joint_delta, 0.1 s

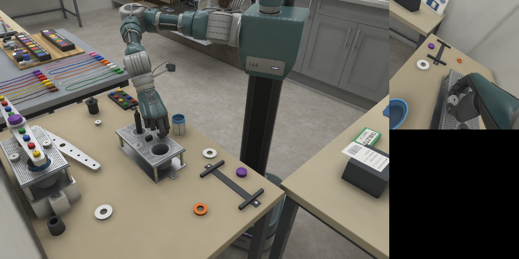R joints 112 84 -120 123 98 -46 -17, 424 -234 887, -1 0 -100, 63 77 -1, 17, tips 16 32 123, 24 62 125, 6 65 125, -10 40 59, -21 39 54. Torso joints 621. Base. Camera 1063 174 1458, -73 -33 -60, -40 92 -1

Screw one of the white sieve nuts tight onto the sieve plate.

R492515507568276490849485t500509497i499494498m500493498r500501498l500500499 B500500500
